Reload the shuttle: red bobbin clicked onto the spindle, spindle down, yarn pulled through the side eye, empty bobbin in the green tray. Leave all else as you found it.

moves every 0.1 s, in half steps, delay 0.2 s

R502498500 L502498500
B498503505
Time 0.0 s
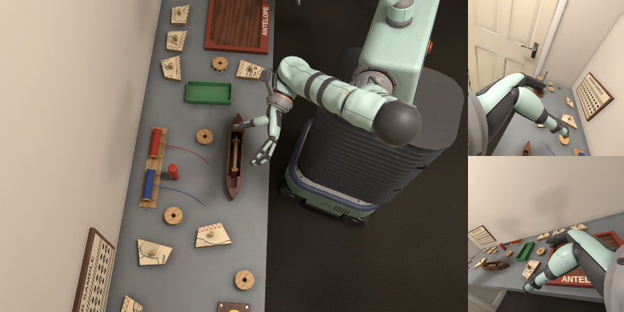C566 R551762507487535407401503515080t513490603i518589604m503590605e639785568 L516728359417542464458495591080t513510603i518411604m503411605e590681349

B494512518
B488523535
B483532550
L504502481 B479537559
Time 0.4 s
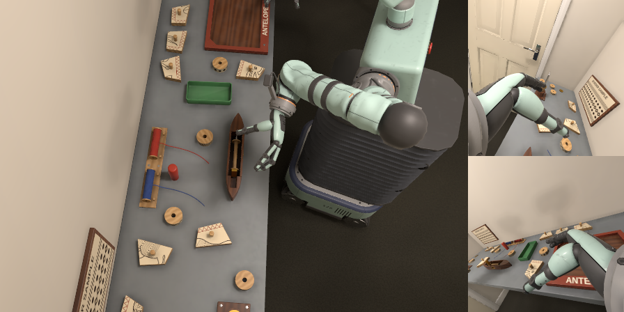C566 R549763502490534406401504512080t513490603i518589604m503590605e636785565 L520727352418542460454495589080t513510603i518411604m503411605e592681345

B478539562
B479538560
B482533552
B486524539
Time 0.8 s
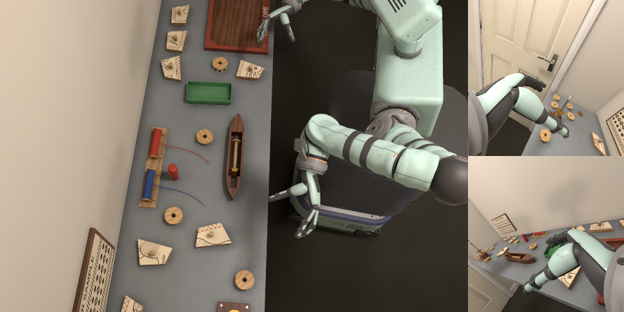C566 R544762462507535407400503493080t513490603i518589604m503590605e619785545 L542728310427542447439494579080t513510603i518411604m503411605e613681321

B492514523
hold
hold
hold
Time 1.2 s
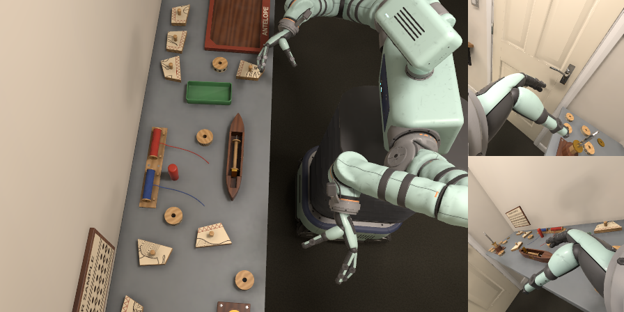C566 R544762442517535408401503483080t513490603i518589604m503590605e608785528 L558728290432542440431494573080t513510603i518411604m503411605e630681305

hold
hold
hold
hold
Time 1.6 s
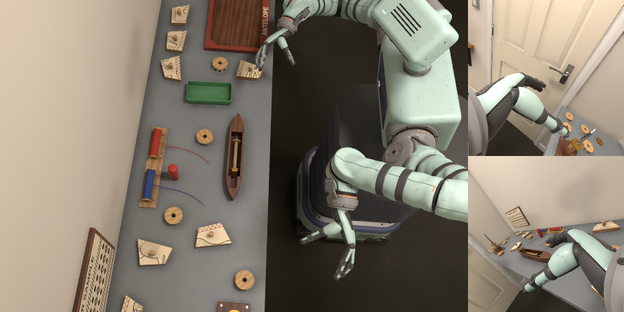C566 R543762443517535408401504484080t513490603i518589604m503590605e608785528 L557728292432542439432495573080t513510603i518411604m503411605e630681305

hold
hold
hold
L504498499
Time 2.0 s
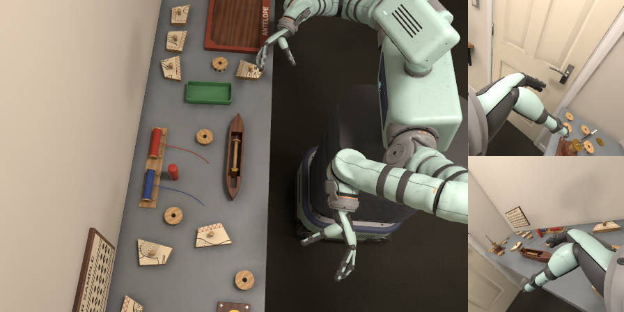C566 R543762443517535408401504484080t513490603i518589604m503590605e608785528 L557728291432542439432495573080t513510603i518411604m503411605e630681305

L502502500502500498500
L501510504507502495500
L497520507513504491500e495506493
L496530511518506488500e493506493
L495538515526508485500e491508487
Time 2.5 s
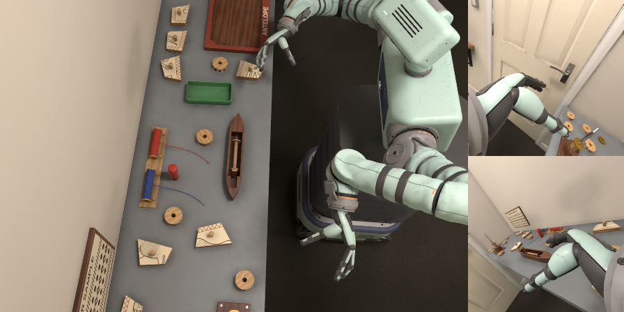C566 R543762443517535408401504484080t513490603i518589604m503590605e608785528 L557729292433545441432494573080t513510603i518411604m503411605e629682305

L494546524531512482500e489510484
L494554532537514479500e486514482
L494560542544516477500e486518480
L492564554551520480500e486520480
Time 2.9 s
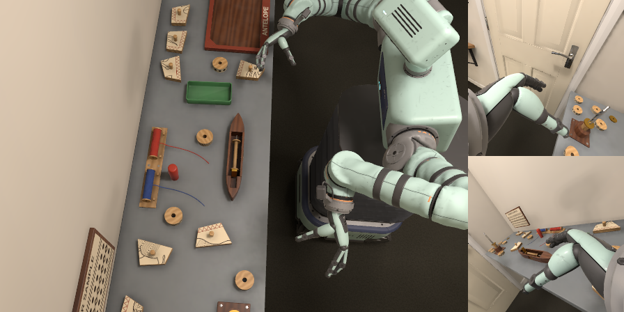C566 R543762443517535408401504484080t513490603i518589604m503590605e608785528 L555739296436562455436489576080t513510603i518411604m503411605e628683302

L491562569557522481500e484520479
L492556585564522483500e479524478
L489548602571522488500e479528476
L488534614576522491500e479530476
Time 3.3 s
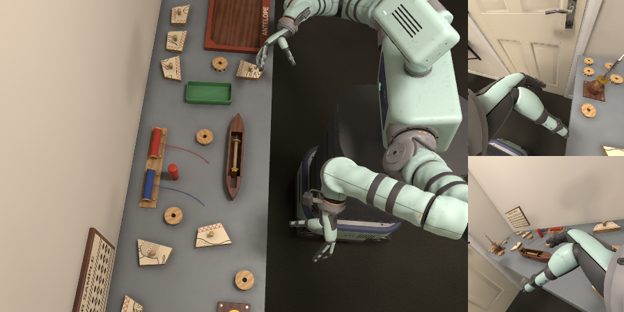C566 R543762443517535408401504484080t513490603i518589604m503590605e608785528 L554754309444583491443470577080t513510603i518411604m503411605e625687298

L483514623583518496500e477532476
L478492629586514504500e477534474
L472468628589508509500e475536474
L462444619592500511500e471538477
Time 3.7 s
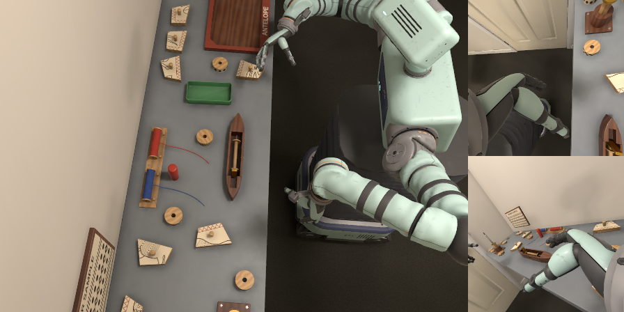C566 R543762443517535408401504484080t513490603i518589604m503590605e608786528 L551762336453576546450435557080t513510603i518411604m503410605e620693293

L451424603592490513500e469540479
L436410582590478513500e469542479
L425404553588468511500e468544482
L417408524583460508500e468544484
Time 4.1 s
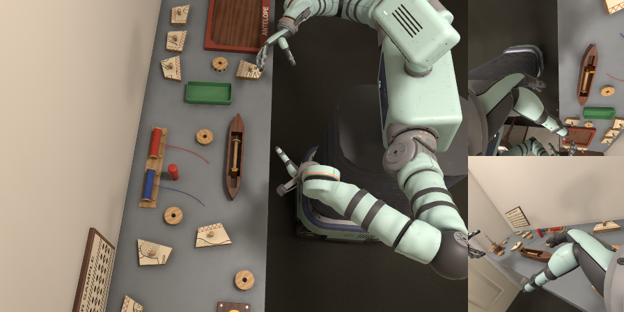C566 R543762443517535408401504484080t513490603i518589604m503590605e608785528 L542750363449527582456410502080t513510603i518411604m503410605e614701288

L408418498576450502500
L405440472566444491500
L405468451557442481500
L410502438549440470500
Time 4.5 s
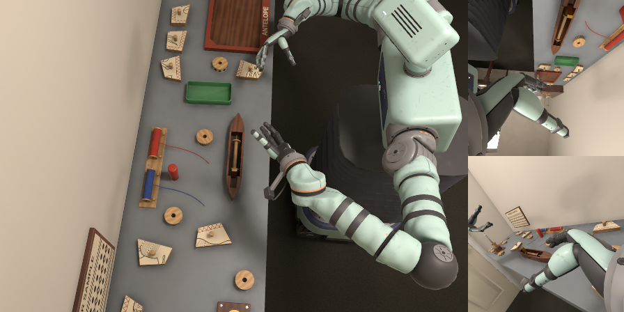C566 R543762443517535408401504484080t513490603i518589604m503590605e608785528 L523729369426478563469428438080t513510603i518411604m503410605e608710285

L422536434539440458500
L439562439531446449500e467540498
L458582451525454442500e467546498
L481600465518464435500e466544503
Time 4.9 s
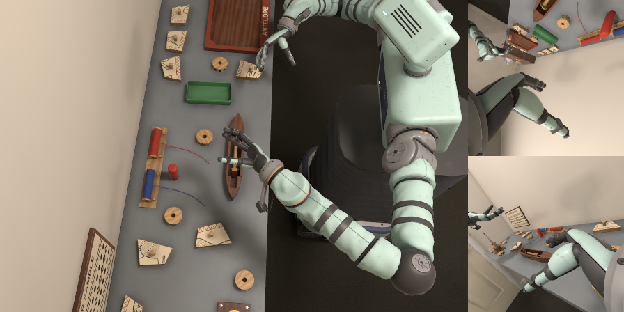C566 R543762443517535408401504484080t513490603i518589604m503590605e608785528 L504728357404479521489458410080t513510603i518411604m503410605e601719284

L500600478514472434500e468540502
L511586486515476432500e469530506
L520568490515478432500e465522511
L528552499514484434500e467520510
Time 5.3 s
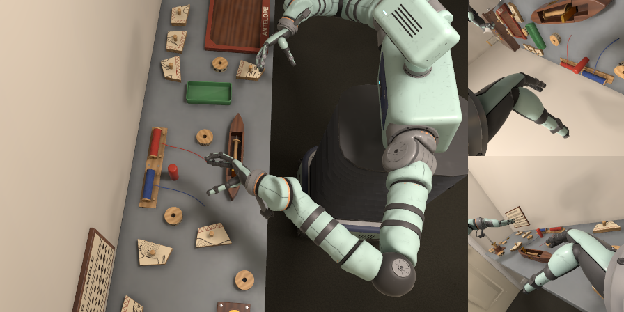C566 R543762443517535408401504484080t513490603i518589604m503590605e608785528 L496752346405530487505475403080t513510603i518411604m503410605e594727284

L536538509514490438500
L540524517514496444500
L537506521513500451500
L535492524512500457500
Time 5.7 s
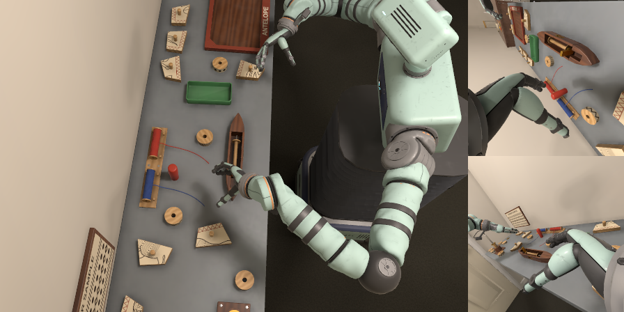C566 R543762443517535408401504484080t513490603i518589604m503590605e608786528 L502767345434573483507483402080t513510603i518411604m503410605e589731286

L531486522511502461500
L529486521508506468500
L526484517507506474500
L521484514506506480500
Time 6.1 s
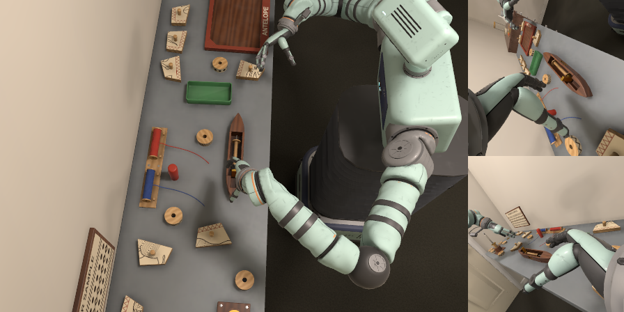C566 R543762443517535408401504484080t513490603i518589604m503590605e608786528 L511767350462592490501490401080t513510603i518411604m503410605e583731288

L516486511503506485500
L512490508502504489500
hold
L504496501
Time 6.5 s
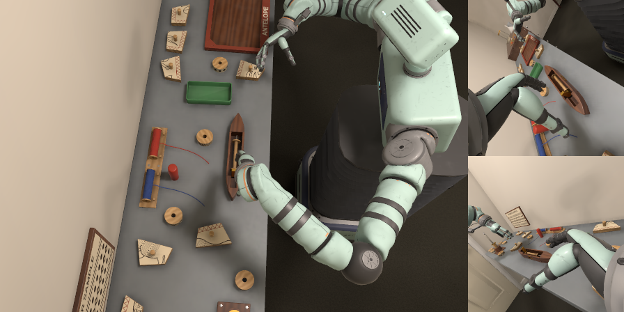C566 R543762443517535408401504484080t513490603i518589604m503590605e608786528 L516765353477597495495494400080t513510603i518411604m503410605e580731290

hold
hold
hold
hold
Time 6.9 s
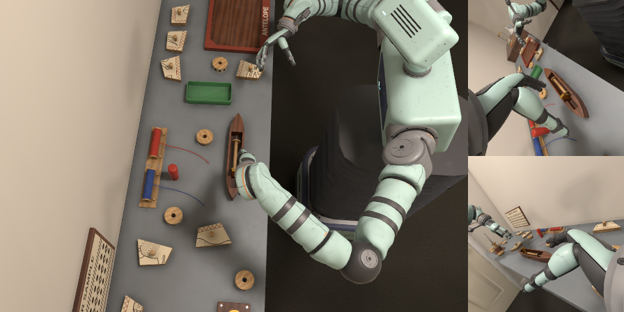C566 R543762443517535408401504484080t513490603i518589604m503590605e608786528 L516764354479598496494495400080t513510603i518411604m503410605e580731290

L502496500
L504494499
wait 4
R504494497497500496500
R504488491490498490500e493498497
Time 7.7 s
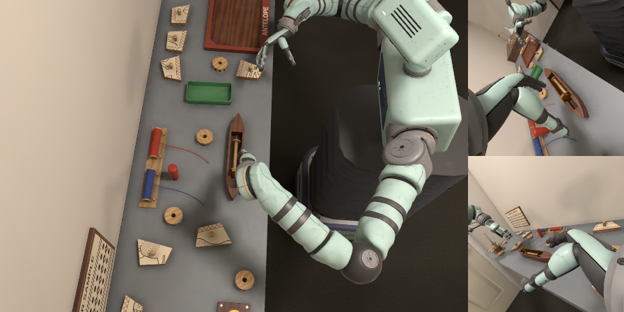C566 R543762443517535408401504484080t513490603i518589604m503590605e608786528 L516764354479598496494495400080t513510603i518411604m503410605e580731290

R507480484482496481500e489494498
R510474480474494470500e483494497
R510466476468494459500e479494496
R509458472461492448500e475492495
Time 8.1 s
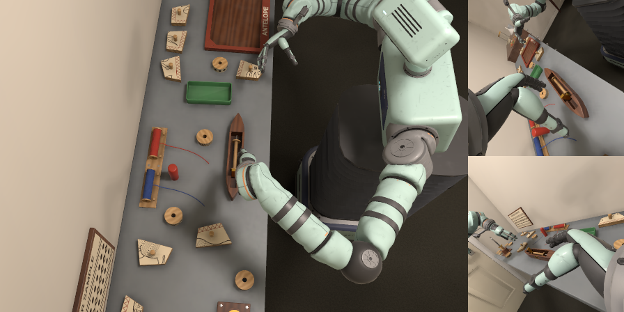C566 R545759440522523405403513481080t513490603i518589604m503590605e607785528 L516764354479598496494495400080t513510603i518411604m503410605e580730290

R508450470457488437500e470488494
R505446473453486426500e468488494
R497442474451484414500e466486492
R489440476450482402500e462484491
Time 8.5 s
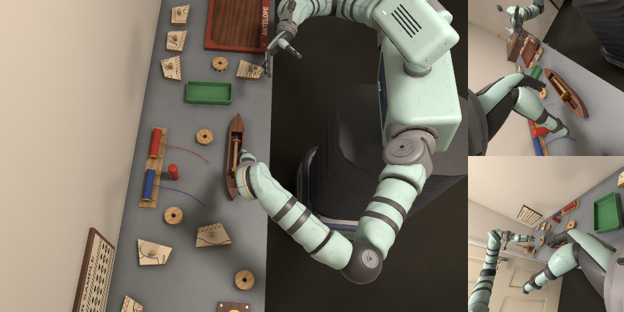C566 R546748434530481407418544465080t513490603i518589604m503590605e602783528 L516764354479598496494495400080t513510603i518411604m503410605e580730290

R480442480452480389500e462480491
R468448482454476379500e459478490
R459456479454472368500e459474488
R449468479456470358500e459470488
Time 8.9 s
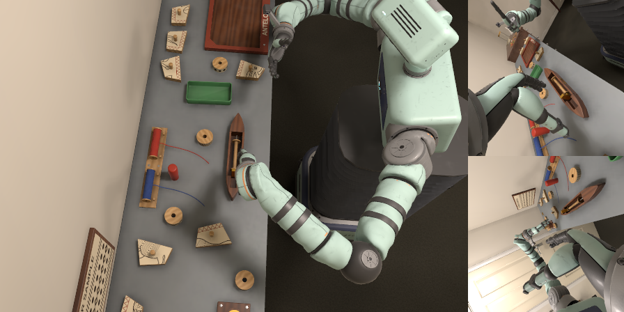C566 R541734429505432427474570433080t513490603i518589604m503590605e594779526 L516764354479598496494495400080t513510603i518411604m503410605e580731290

R443482479459468351500e459468488
R438494475460468347500e458466486
R435504472458470345500e458466484
R437510470458478347500e457468480
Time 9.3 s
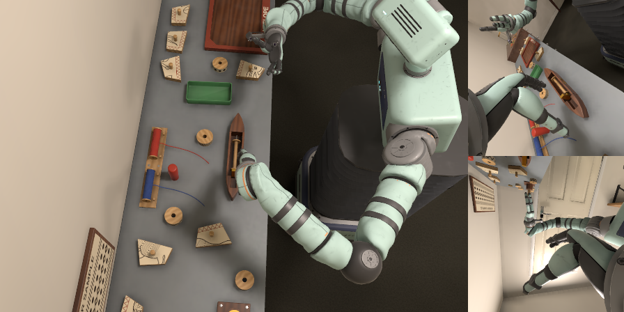C566 R527729425441440445552524418080t513490603i518589604m503590605e584772524 L516764354479598496494495400080t513510603i518411604m503410605e580730290

R439512467457490352500
R445508468460506367500
R458506474469518392500
R473504479475526413500e469496457
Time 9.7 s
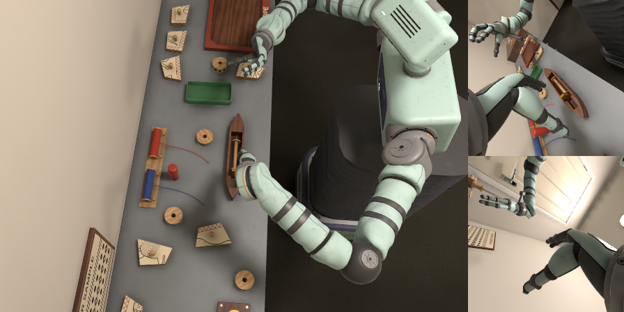C566 R511734418416509446537436433080t513490603i518589604m503590605e575765519 L516764354479598496494495400080t513510603i518411604m503410605e580731290

R485508485481528426500e471498457
R491518487484530430500e471496457
R500532488485530425500e472492459
R509544486487530423500e474484460
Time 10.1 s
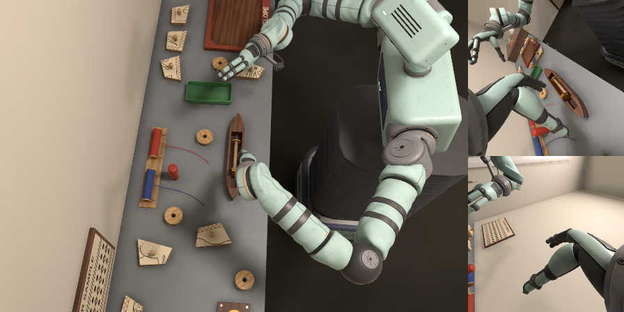C566 R505739414428553455474420446080t513490603i518589604m503590605e567763510 L517764354479598496494495400080t513510603i518411604m503410605e580730290

R520554488489530425500e477480464
R527556491494532428500e477476466
R530554496499534435500e477472468
R531548502503534444500e480472471
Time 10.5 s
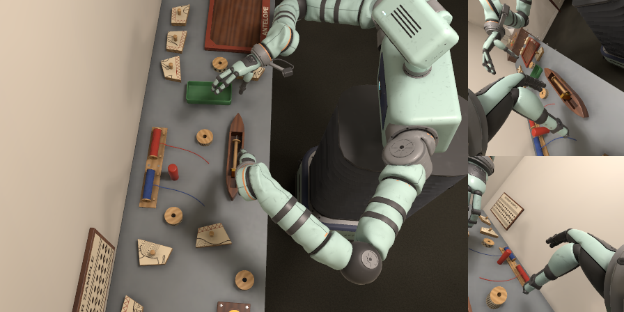C566 R508751410459583461423446465080t513490603i518589604m503590605e562760502 L516764354479598496494495400080t513510603i518411604m503410605e580730290

R528540507507534452500
R526532509509530462500
R525522511511526471500
R521516512510524478500
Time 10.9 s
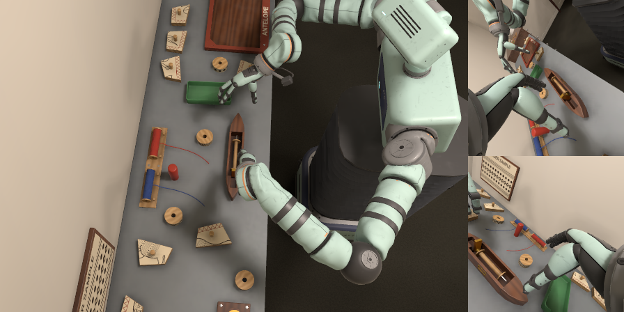C566 R515763411487595470402483488080t513490603i518589604m503590605e557755496 L516764354479598496494495400080t513510603i518411604m503410605e580730290

R514510511507520484500e493488485
R512506508506514489500e495498487
R509502506505508493500e498498490
R505498503504504497500
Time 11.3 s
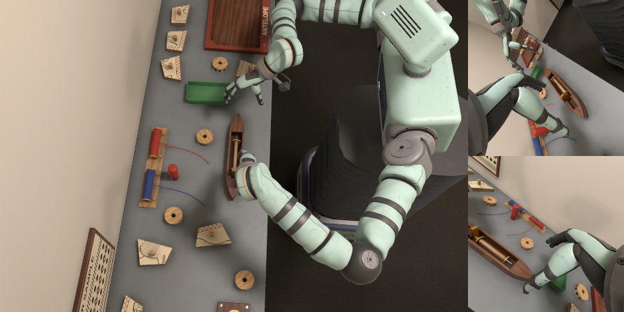C566 R519767413497597477400498504080t513490603i518589604m503590605e555750492 L516764354479598496494495400080t513510603i518411604m503410605e580730290

hold
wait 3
R503496504
R505494503
R505494503
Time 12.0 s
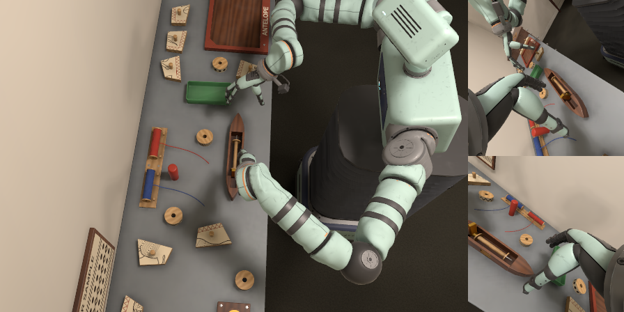C566 R519767413499598479400500507080t513490603i518589604m503590605e555749491 L516764354479598496494495400080t513510603i518411604m503410605e580730290

hold
hold
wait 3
R502500500t500505501i500495501m500494500 L499506506t500495501i500505501m500506500
R500504498t500511501i500489501m500489500 L496518513t500489501i500511501m500511500
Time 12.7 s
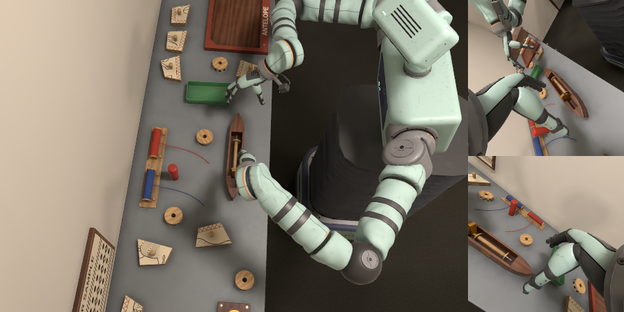C566 R519767414499598479400500507080t513490603i518589604m503590605e555749491 L516764354479598496494495400080t513510603i518411604m503410605e580730290

R497508496t500511501i500488501m500488500 L492530520t500492501i500506501m500512500
R497514494t500512500i500489500m500488500 L489540527t500495500i500504500m500505500
R496518491t500511500i500489500m500488500 L487544529t500499500i500501500m500499500
R494520489t500512500i500489500m500488500 L489542527t500484501i500511501m500504500
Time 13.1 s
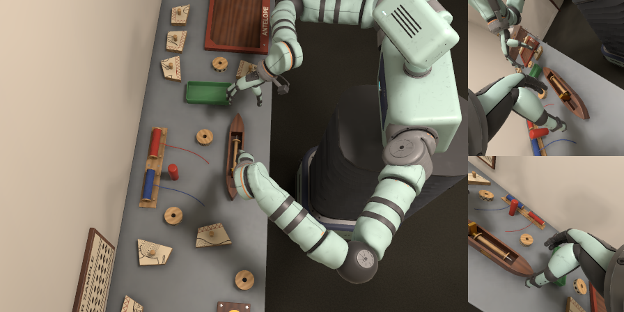C566 R519768413499598480400500507067t513499605i518579606m503580605e555750491 L515769356479598496494495400069t513502605i518420606m503420605e578733291

R494522491t500512500i500489500m500488500 L493530518t500498500i500501500m500502500
R494522491t500511500i500489500m500489500 L496516511t500490500i500505500m500504500
R496518491t500508500i500494500m500495500 L500504508t500505499i500498499m500499500
R496518491t500503500i500496500m500496500 Lm500499500
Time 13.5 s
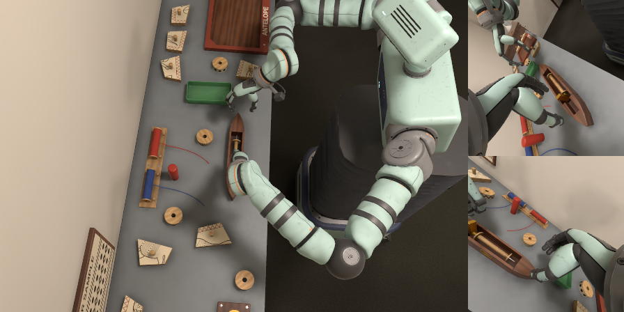C566 R517774411499598480400500507040t513513605i518565606m503565605e555753488 L512778361479598496494495400056t513493605i518426606m504424605e574739294

R497516493t500500499i500498500m500499500 Lm500499500
R497514493t500504499i500495499m500497499 L502498500502500500500
R495512495t500502500i500499500m500499500
R497510496t500502500i500498500m500499500 L502496502
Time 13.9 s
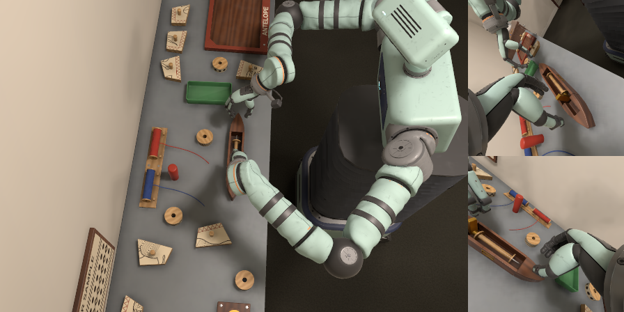C566 R515778408499598480400500507026t513519605i518558606m504558605e555756486 L512779362479598496494495400060t513497605i518424605m504423605e573740295

R499508496t500500501i500502500
hold
R502500500
R502498502
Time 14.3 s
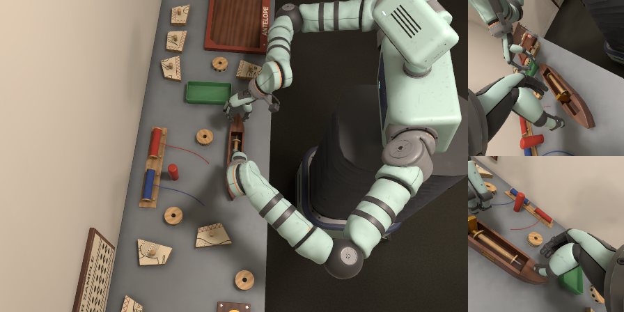C566 R514781407499598480400500507023t513521604i518556605m504557605e556758485 L512779362479598497494496400061t513498604i518424605m504423605e573740294

hold
Rm500501500
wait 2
R502508502 L504508501
R505520503 L507520503
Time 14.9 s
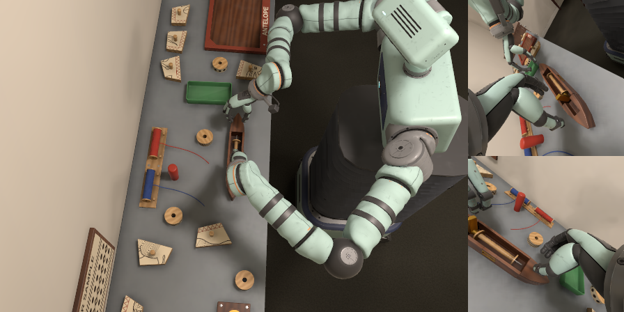C566 R514782407499598479400500507024t513521605i518558605m504558605e556759485 L512779362479598497494496400061t513498604i518424605m504423605e573740294

R505532503 L507530503500498500500
R505540503 L505534503
R504534501 L505528503
R504522501 L502518502
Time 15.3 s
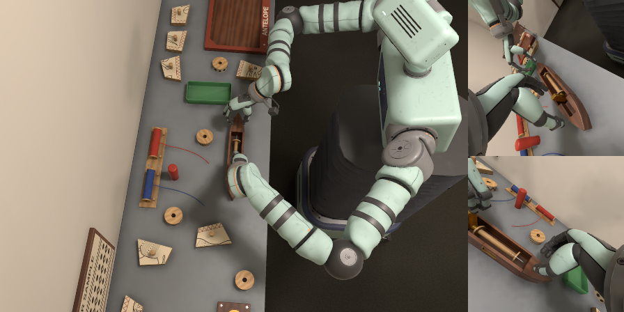C566 R514787407499598480400500506024t513521605i518558605m504558605e557761485 L513784362479598497495496400061t513498604i518424605m504423605e574742294

R503512504 L502508498
R502506502 L502498491
L501494485
L500496482
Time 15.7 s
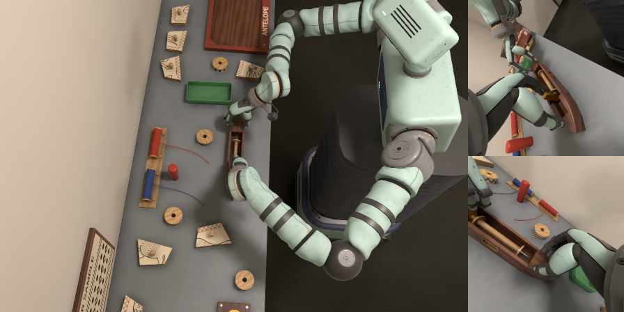C566 R515793407499598480400500506024t513521605i518558605m504558605e558765486 L513789362480598497495496400061t513498604i518424605m504423605e574744294

L500498480
L500498478
Rm499500502 L500500480
Rt500500499 L500504482
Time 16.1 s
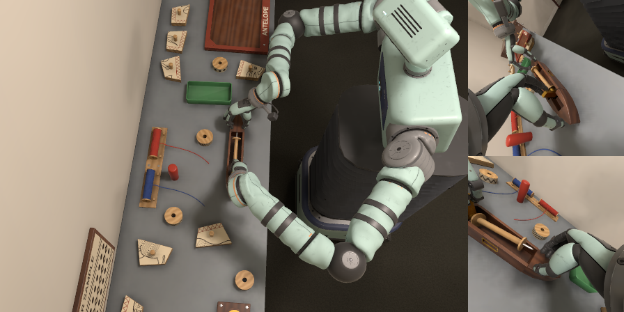C566 R515793407498598480400500506024t513521605i518558605m504558604e558765485 L513789358479598497495496400062t513498604i518423605m503423605e576744293

L500508482
L501510484
L502508487
R502502502 L500504492i500502500
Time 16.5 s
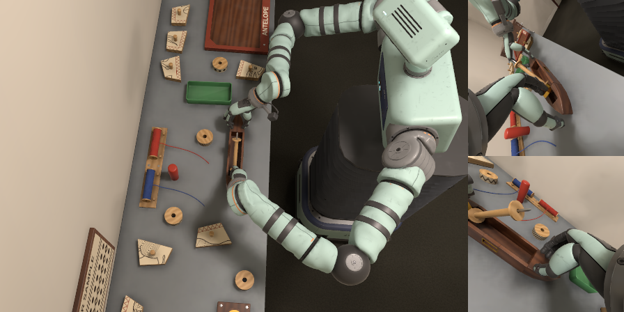C566 R515793407498598480400499506023t513521604i518558605m503557605e558765485 L512790353479598497495496400062t513498604i518422605m504423605e578744291

R502494502498500498500m500501502 L501492496
R504486501496498499500 L502482498500498500500i500502501
R504472497490500500500 L500474500504490497500
R502464491482500501500m500500499 L501472504507482493500i500499500
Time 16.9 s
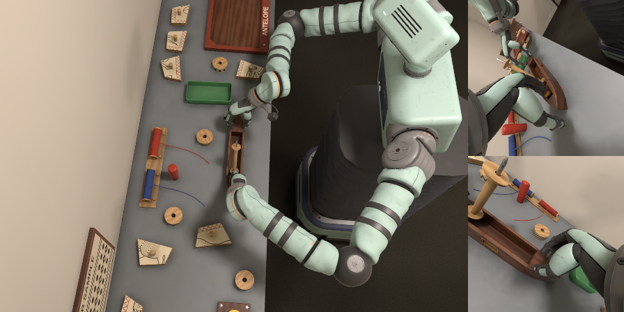C566 R515792407498598479400500506024t513521604i518558605m503557606e558765486 L512791350480598497495496400062t513498604i518424605m504423605e579744291

R501466484470500502500 L501482506512470487500
R500472480462500501500 L500492508517460484500
R500474478458500502500 L500498510519456484500
R502476477456500503500 L500500512519454482500
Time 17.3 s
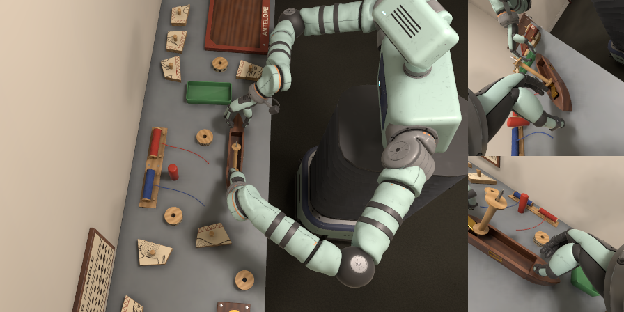C566 R515786404498594466400500506024t513521604i518558605m503558606e559766487 L512787351485599500510501400062t513498604i518424606m503423605e580742290

R501476475458500502500 L500500512519454482500
R501478475458500502500 L500500512519454482500
R501478475456500503500 L500500512519454482500
R501478475456502503500 L500500510519454482500e506486497
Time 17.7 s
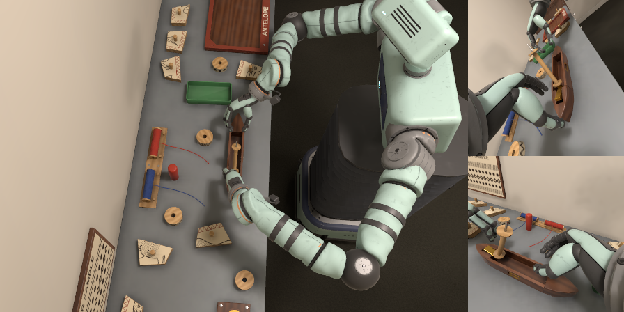C566 R514781397496578438400500506024t513521604i518558605m503558606e563773490 L512788353498599511544511411062t513498604i518423605m503423605e583741288

R501478475456502503500 L502502510519454482500
R501480475458500504500 L502500510519454482500
R501484473462500503500 L502500512519454482500
R501486471466500503500 L502502512519454482500
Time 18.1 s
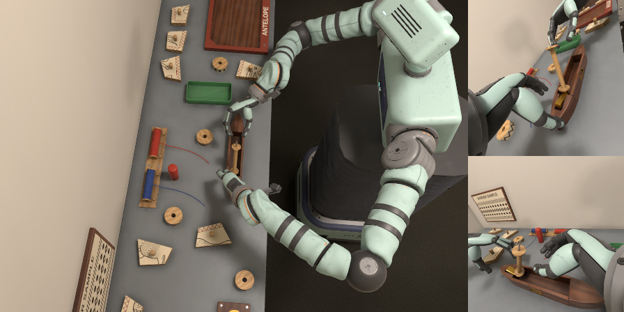C566 R514775391495553416400500506024t513521604i518558605m503558606e569782488 L512788356505596526574514434062t513498604i518423605m503423605e585738287

R500494469476500501500 L502506512519454482500
R502500467488500500500 L503514516517454482500
R502504467 L503520518515458485500
R500506469 L504526520516464487500
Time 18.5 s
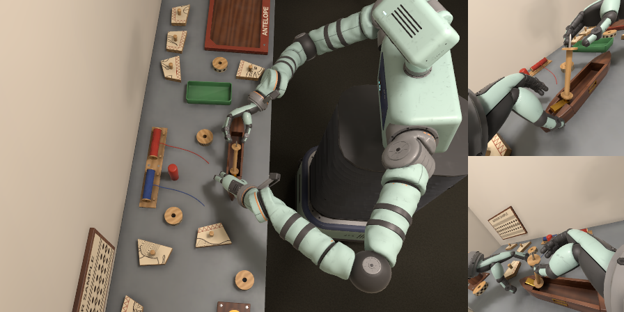C566 R513773384494531405400500506024t513521604i518558605m503558606e574789482 L512790359507591542594509466062t513498604i518423605m503423605e586735287

R502506477 L504528520511476492500
R501502485e496498489 L502524520505488495500
Re495498495 L503518514
L502510510500498500500
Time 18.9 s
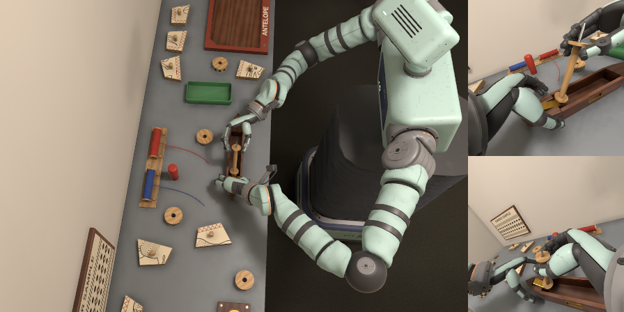C566 R513774377494530405400500506024t513521604i518558605m503558606e574791476 L512796363503585552600501492062t513498604i518423605m504423605e585740287

hold
L503498504
hold
R502498502
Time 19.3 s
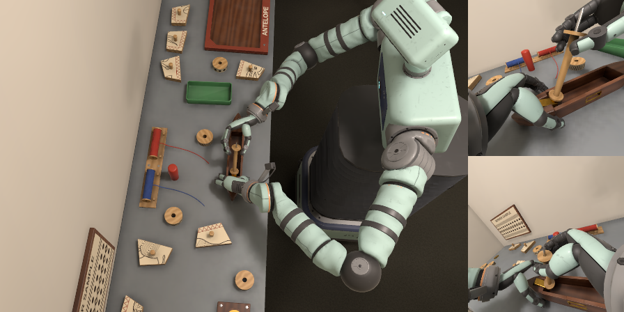C566 R513774376494530405400500506024t513521604i518558605m503558606e574791475 L512799365503585553600500494062t513498604i518423605m504423605e584743288

hold
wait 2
R503498506494500501500t500504500i500495500m500494499 Lt500494500i500505500m500506500
R504500509490500500500 Lt500488500i500511500m500511500
R504502509490500500500i500495500m500495500 Lt500488500i500512500m500512500
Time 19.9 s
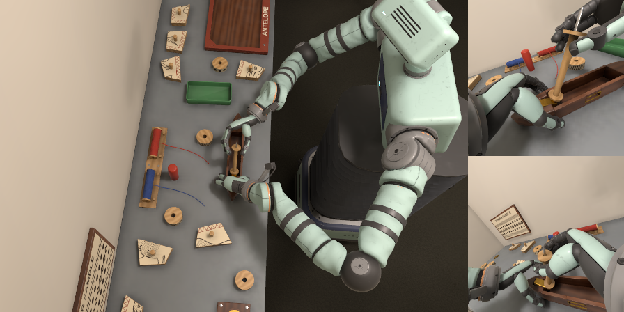C566 R513775376494529405400500506024t513521604i518558605m503558606e574791475 L512799365503585553600500494062t513498604i518423605m504423605e584743288

R502500510492500502500t500503500i500495500m500496500 L500498502t500499500i500501500m500501500
Rt500503500i500495500m500496500 Lt501484498i500509499m500503499
R503498504498500500500t500503500i500500499m500495500 L500496502t503462488i499523495m500511497
Rt500503500i500502499m500495500 L498496502t506447473i499536487m500520494
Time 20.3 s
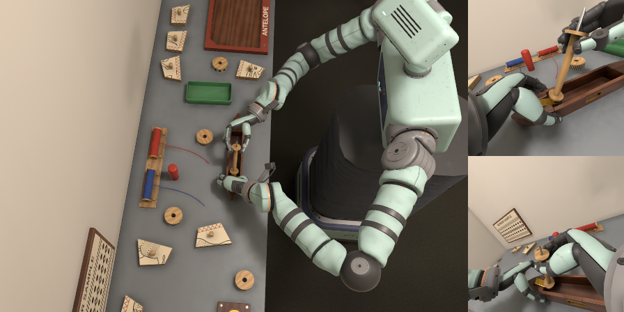C566 R513775378494523403400500506013t513525604i518552606m503551605e576793477 L512799365503585553600500494046t513490605i518431605m504432605e584743288

Rt500503500i500502500m501500500 Lt507448472i499537486m500520494
Rt500504500m500500499 Lt508447469i499540483m501524492
R502496500t500502500i500499500m500497499
R503492493506500499500t500505498i500496499m500494498 Lt507451474i499536486m501522493
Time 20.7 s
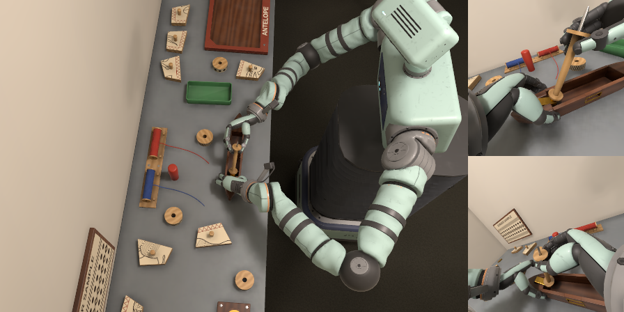C566 R513775378494523403400500506010t513528604i518553605m503549606e577793477 L511799365503585553600500494041t512486604i518433605m503432605e583743288

R502490487516500499500t500505498 L502498502t506456480i499532490m500518495
R502488479524500499500t500507498i500496499m501494498e464464485 Lt505462485i500527492m500516496
R501486473530500498500e452446483 Lt504469490i500522495m500513497
R501486471534500497500m500494498e446432482 Lt503476494i499517497m500510498
